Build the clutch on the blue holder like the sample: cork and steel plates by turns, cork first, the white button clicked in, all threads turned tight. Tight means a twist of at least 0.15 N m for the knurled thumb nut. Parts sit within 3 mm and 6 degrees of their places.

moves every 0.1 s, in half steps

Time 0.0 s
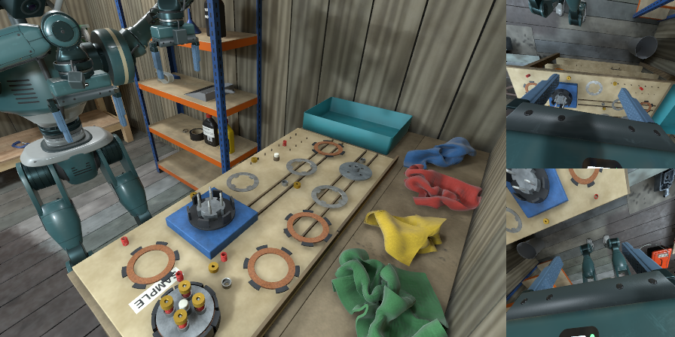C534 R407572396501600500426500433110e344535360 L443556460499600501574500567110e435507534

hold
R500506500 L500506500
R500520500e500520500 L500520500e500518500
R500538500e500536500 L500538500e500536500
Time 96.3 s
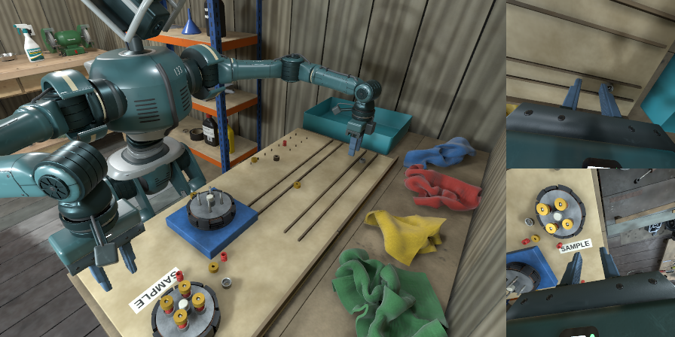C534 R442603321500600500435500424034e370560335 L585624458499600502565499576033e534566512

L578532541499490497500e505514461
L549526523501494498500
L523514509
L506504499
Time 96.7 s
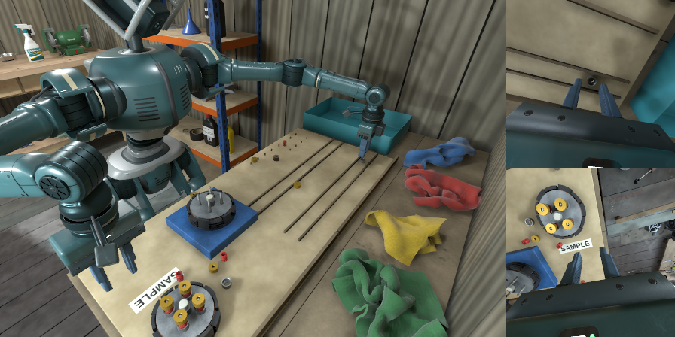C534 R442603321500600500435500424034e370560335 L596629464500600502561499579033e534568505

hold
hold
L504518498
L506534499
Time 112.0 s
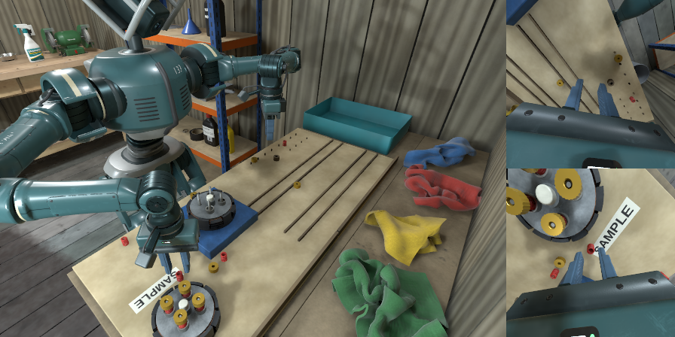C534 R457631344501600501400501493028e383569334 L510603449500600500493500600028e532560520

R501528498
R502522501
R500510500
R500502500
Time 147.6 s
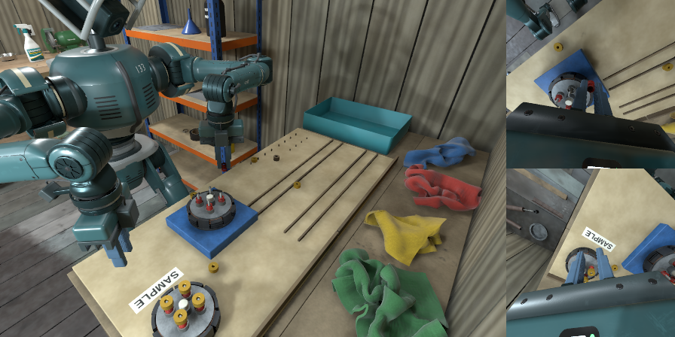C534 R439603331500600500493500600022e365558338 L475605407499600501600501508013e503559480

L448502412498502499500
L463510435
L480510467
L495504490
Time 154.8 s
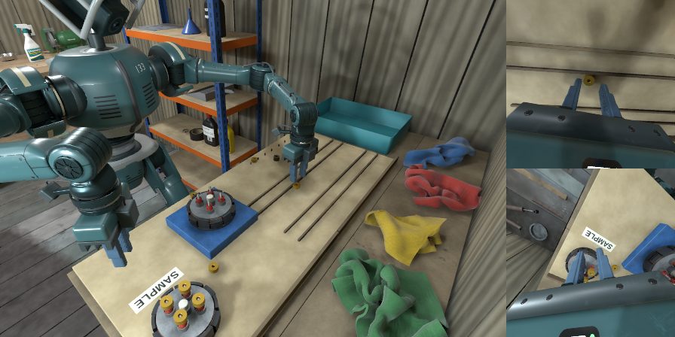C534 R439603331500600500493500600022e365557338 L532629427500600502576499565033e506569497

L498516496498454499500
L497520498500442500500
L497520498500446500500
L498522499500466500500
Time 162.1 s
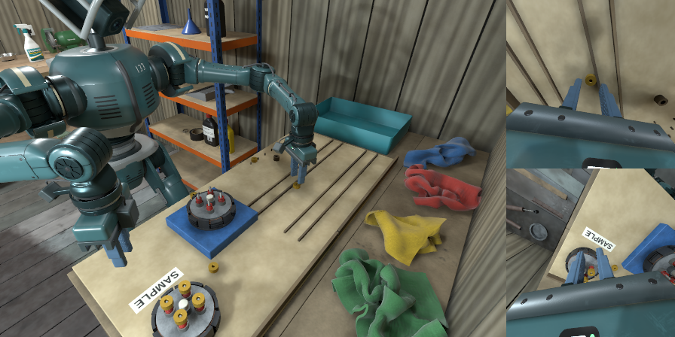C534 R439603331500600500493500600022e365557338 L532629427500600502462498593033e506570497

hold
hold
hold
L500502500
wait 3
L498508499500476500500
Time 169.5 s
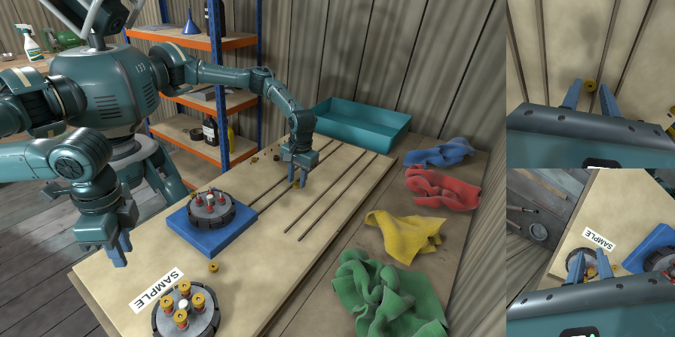C534 R439603331500600500493500600022e365557338 L531633427500600502428499569034e506572497

L502462501
hold
hold
hold
L500500500500534500500
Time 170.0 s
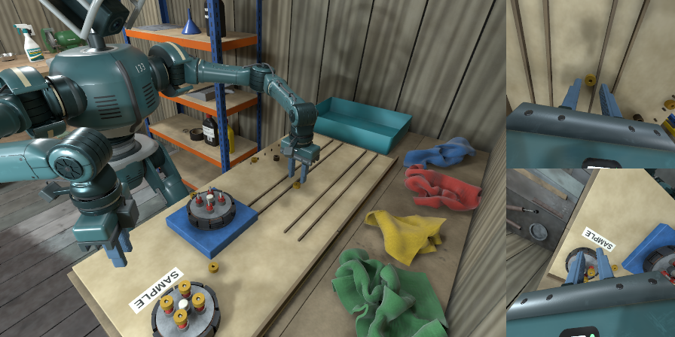C534 R439603331500600500493500600022e365557338 L532630427500600502428499569034e506570497

L501500498500568500500
L503500499500582500500
L503500499502584501500
L502500501502584501500e500492500
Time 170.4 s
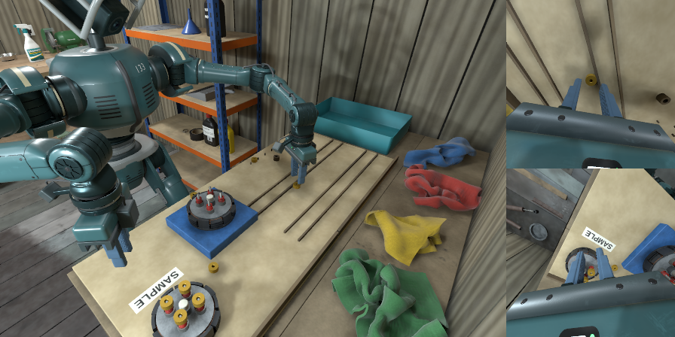C534 R439603331500600500493500600022e365557338 L532630427500600501465499594034e506570497

L500500500499584502500
L500500500499584502500
L503502499502584501500
L503500499502584501500
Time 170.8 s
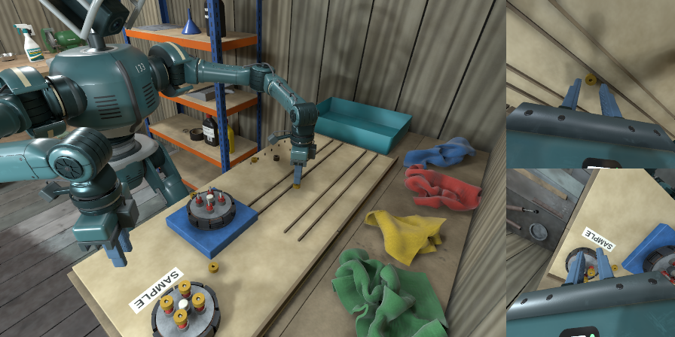C534 R439603331500600500493500600022e365557338 L532630427500600501524499597034e506570497

L503500499502580501500
L502500501500550500500
L500500500500520500500
L500500500
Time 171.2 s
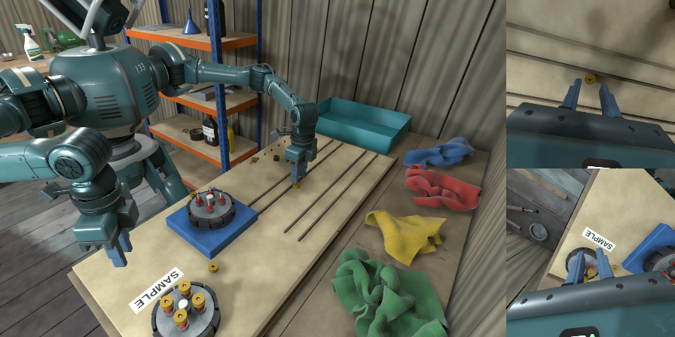C534 R439603331500600500493500600022e365557338 L533630427500600502565499576034e506570496

hold
L500502500
L498514499
L497528498
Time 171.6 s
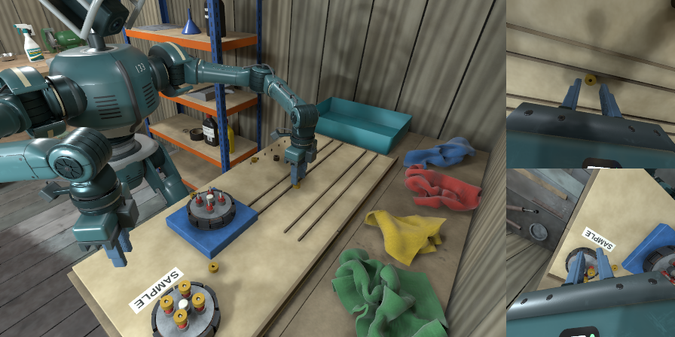C534 R439603331500600500493500600022e365557338 L532631427500600502565499576034e506571496

L498534499
L500530500
L500520500
hold
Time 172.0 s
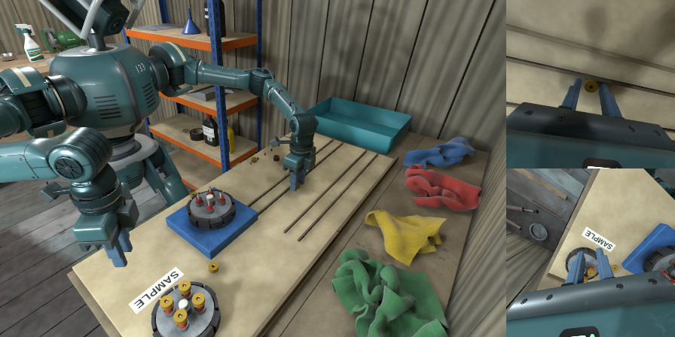C534 R439603331500600500493500600022e365557338 L532637426499600502565499576034e506573496

L501502498
L500500500500500500466
hold
hold
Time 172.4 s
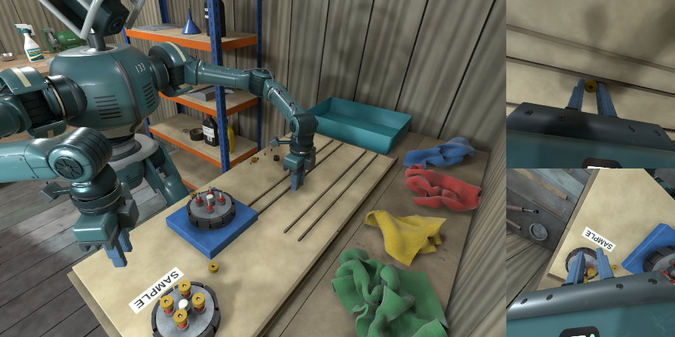C534 R439603331500600500493500600022e365557338 L532637426499600502565499576023e506573495

L500500500
hold
hold
L498460499
L493420496500496500500
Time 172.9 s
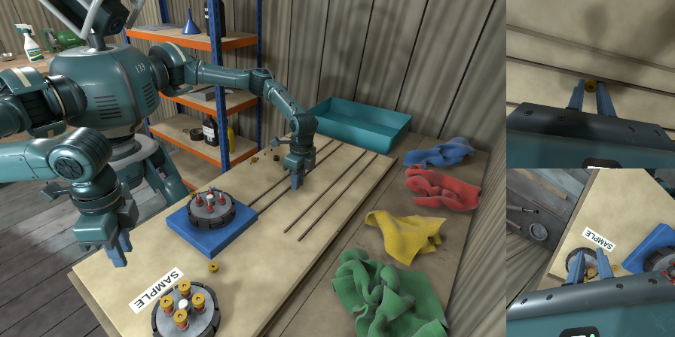C534 R439603331500600500493500600022e365557338 L532635426499600502565499576022e506573496

L467400477498478499500
L438412460500456500500
L414436440500436500500e497472463
L403460433500420500500e494482449
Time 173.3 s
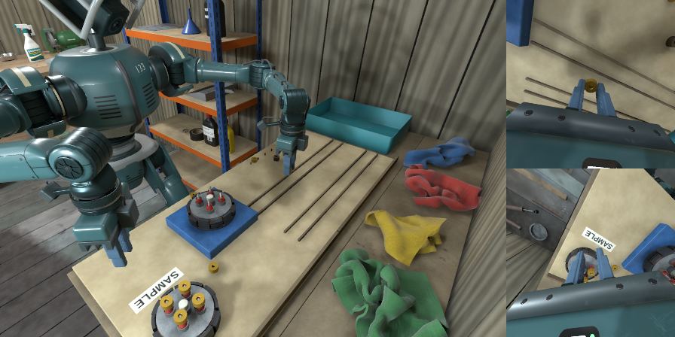C534 R439603331500600500493500600022e365557338 L524618421500600501547499588022e506566492

L398474433500410500500e491486443
L402478435499408502500
L405476437499408502500
L402476435500408500500
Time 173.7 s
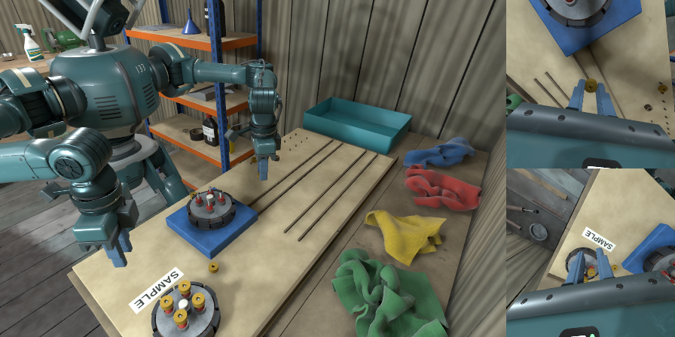C534 R439603331500600500493500600022e365558338 L503612407500600502487498599022e503564480

L399474431500412500500
L399478431500420500500
L413494442500440500500e466492432
L435510458500462500500
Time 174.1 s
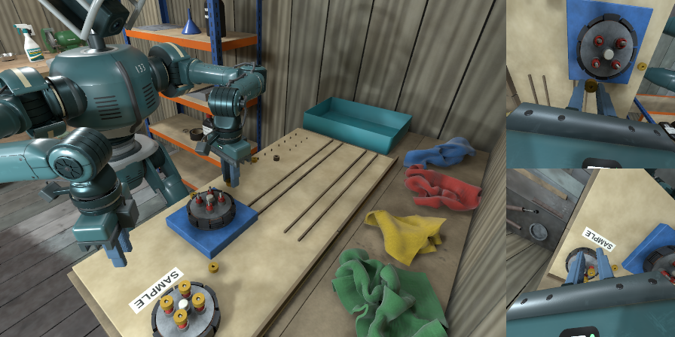C534 R439603331500600500493500600022e365557338 L481608392500600502431498573022e497562464

L465512476500482500500
hold
hold
hold
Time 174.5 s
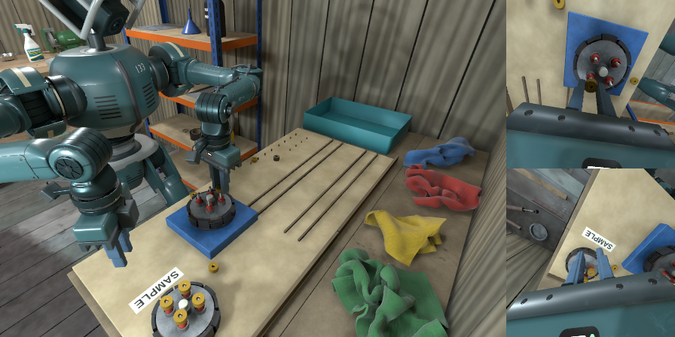C534 R439603331500600500493500600022e365557338 L476609389500600502426498567022e495563461

hold
L500504500497498501500
L499508502494498501500
L499510502
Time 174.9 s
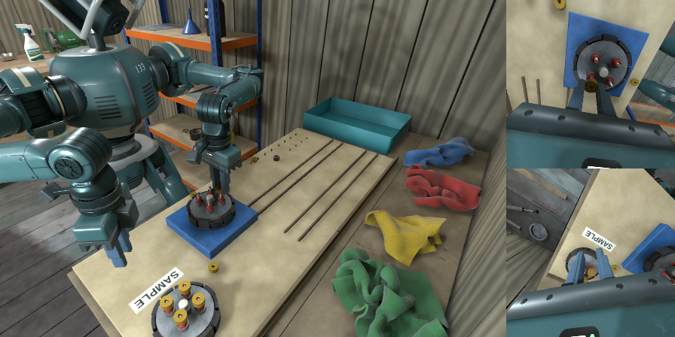C534 R439603331500600500493500600022e365557338 L476610389499600500425499566022e496563462

L498512499
L498516499
L500516500
hold
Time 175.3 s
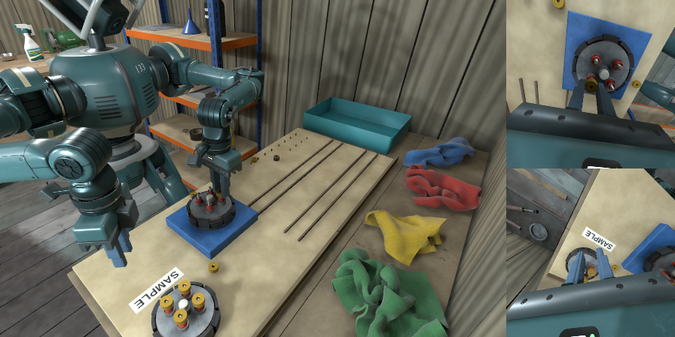C534 R439603331500600500493500600022e365557338 L476613389499600500425500566022e496565462

hold
L500502500500500500500
hold
L500502500500508500500
L500504500500548500500
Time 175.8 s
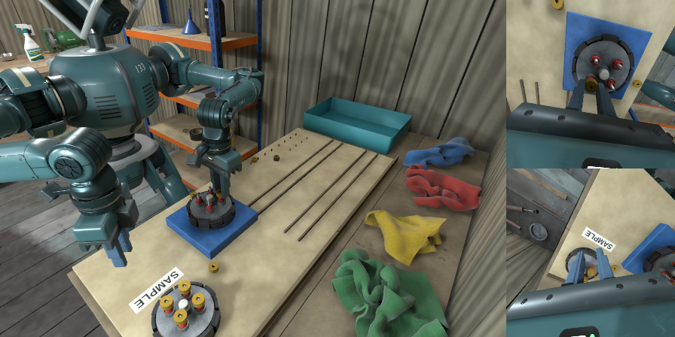C534 R439603331500600500493500600022e365557338 L476613389499600500428500570022e496565462

L501504498498592499500
L501504498498618499500e499496497
L501504498499624497500
L499504497499624497500
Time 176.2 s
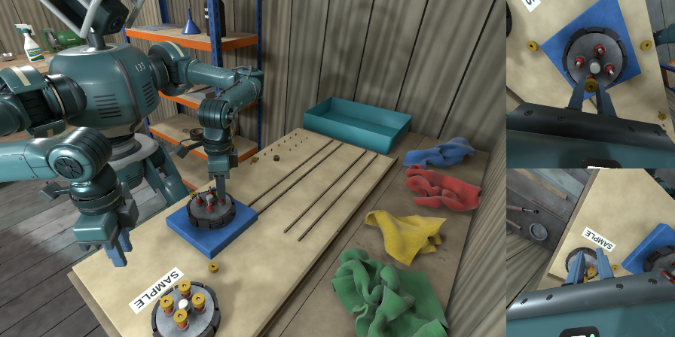C534 R439603331500600500493500600022e365557338 L477613389499600500502500600022e496564462

L499504497498624499500
L499504497498624499500e500498500
L498504499497624498500
L498504499497624498500
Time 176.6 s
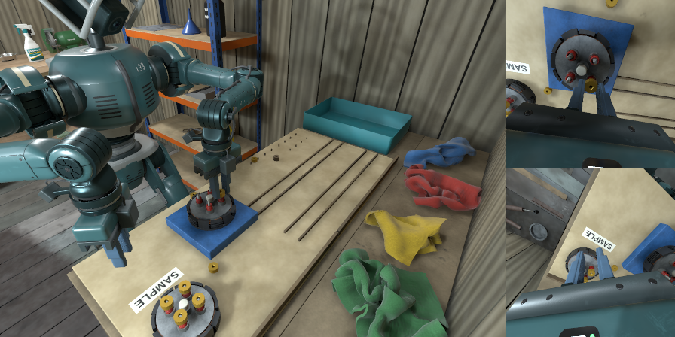C534 R439603331500600500493500600022e365557338 L476613388500600499578501563022e495564462

L498504499498624499500
L497504498498624499500e500498500
L497504501499622497500
L497504501499622497500
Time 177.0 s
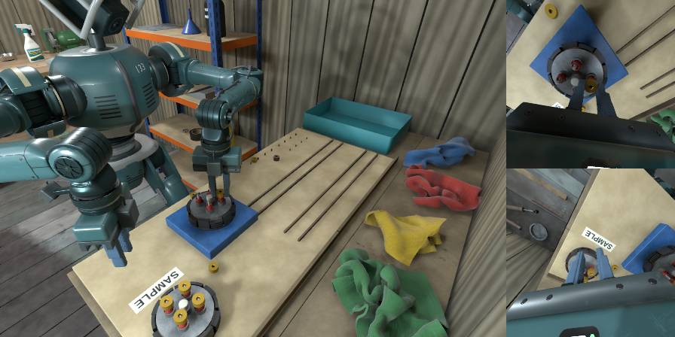C534 R439603331500600500493500600022e365557338 L476613388499600499600501492022e495564462

L497504501499624497500e499498497
L497504501499624497500
L497504501499624497500
L499504502498624499500e502498504
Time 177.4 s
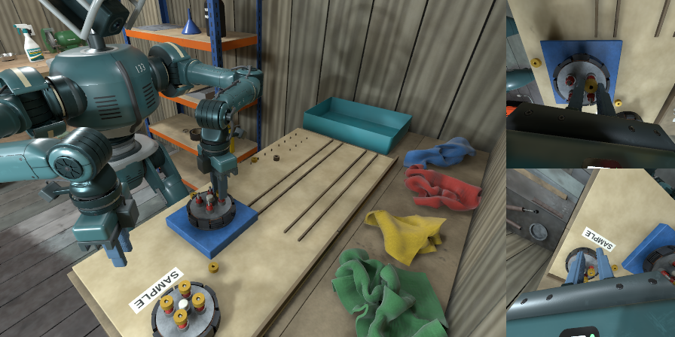C534 R439603331500600500493500600022e365557338 L476613389499600500549501413022e495564461

L498504503497624498500
L499504502497624498500
L499504502498624496500
L499504502498624499500e502496504
